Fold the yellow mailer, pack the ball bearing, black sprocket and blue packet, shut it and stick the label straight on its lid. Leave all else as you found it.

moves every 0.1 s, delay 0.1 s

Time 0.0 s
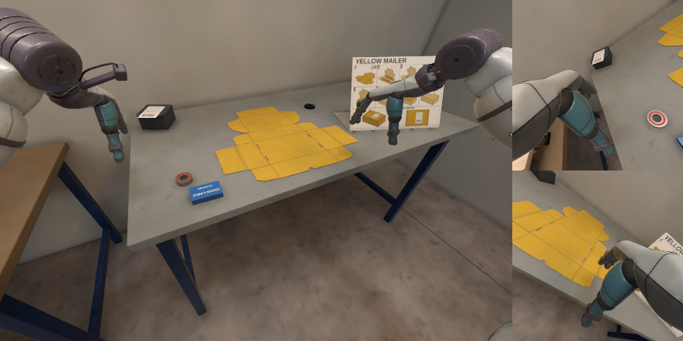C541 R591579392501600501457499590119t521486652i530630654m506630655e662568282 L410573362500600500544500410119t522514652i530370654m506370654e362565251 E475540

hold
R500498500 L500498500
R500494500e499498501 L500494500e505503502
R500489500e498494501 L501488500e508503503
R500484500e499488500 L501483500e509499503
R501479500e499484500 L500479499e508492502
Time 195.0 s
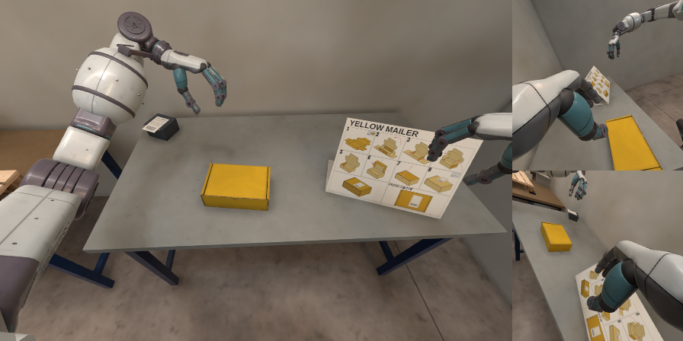C550 R613587327492599511441486580061t521517653i530598655m506599654e669525195 L461587389531589467405531494055t522480653i530404655m506404654e391595314 E503549

R500500499
hold
hold
hold
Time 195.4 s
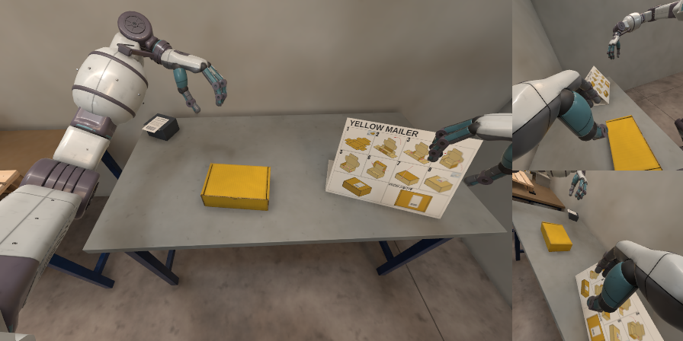C550 R614587327492599511441486580061t521517653i530598655m506599654e669525195 L461587389531589467405531494055t522480653i530404655m506404654e391595314 E503549

B500501500
B499504500
B498508499
B497512498
B496517498
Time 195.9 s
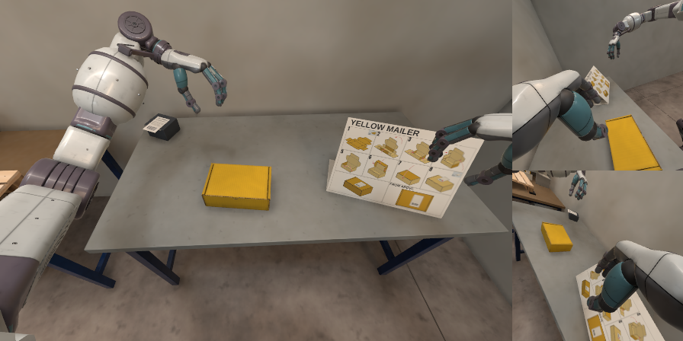C550 R613587327492599511441486580061t521517653i530598655m506599654e669525195 L461587389531589467405530494055t522480653i530404655m506404654e391595314 E503549

B495521498
B494525498
B493528497
B492532497
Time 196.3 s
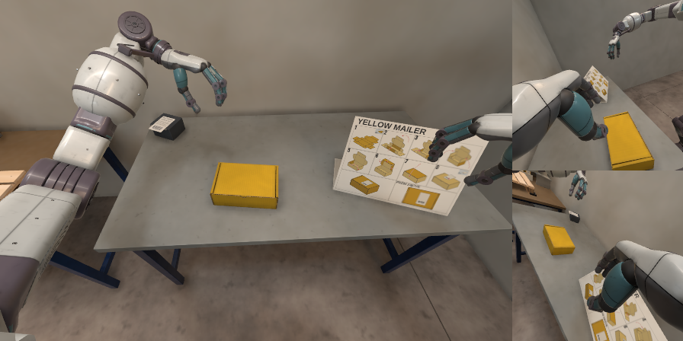C550 R613587327492599511441486580061t521517653i530598655m506599654e670525195 L461587389531589467405531494055t522480653i530404655m506404654e393595315 E503549

B492534496
R499499500 B491536496
B491538496
B490540496
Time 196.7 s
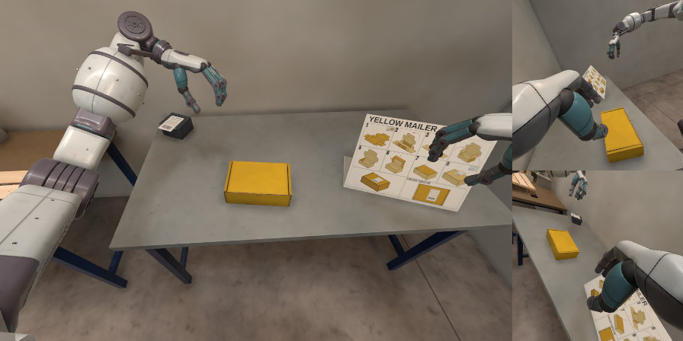C550 R613587327492599511441486580061t521517653i530598655m506599654e671525195 L461587389531589467405531494055t522480653i530404655m506404654e393595315 E503549

B490541496
B490541496
B490541496
B490540495
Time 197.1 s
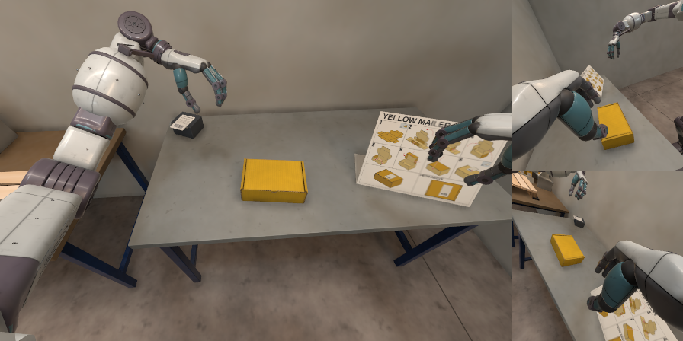C550 R614587327492599511441486580061t521517653i530598655m506599654e671525196 L461587389531589467405531494055t522480653i530404655m506404654e394595315 E503549

B491539496
B491537496
B491535496
B492533496
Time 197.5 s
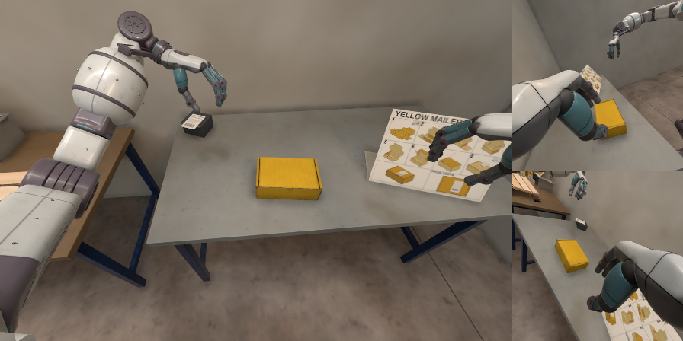C550 R614587327492599511441486580061t521517653i530598655m506599654e671525196 L461587389531589467405531494055t522480653i530404655m506404654e393595315 E503549

B493530497
B494527498
B494523498
B495519498
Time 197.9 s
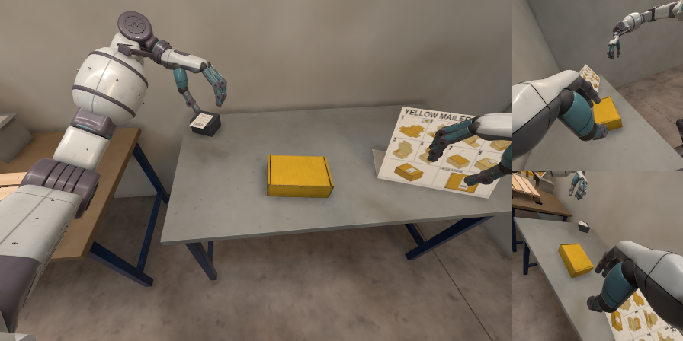C550 R614587327492599511441486580061t521517653i530598655m506599654e671525195 L461587389531589467405531494055t522480653i530404655m506404654e393595315 E503549

B496515498
B498510499
B499506499
hold
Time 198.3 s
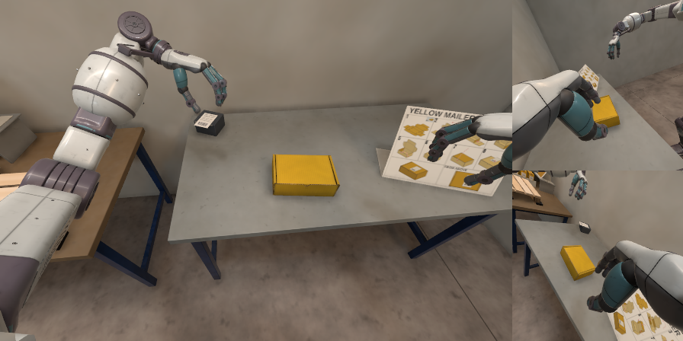C550 R614587327492599511441486580061t521517653i530598655m506599654e670525195 L461587389531589467405531494055t522480653i530404655m506404654e392595315 E503549

hold
hold
hold
hold
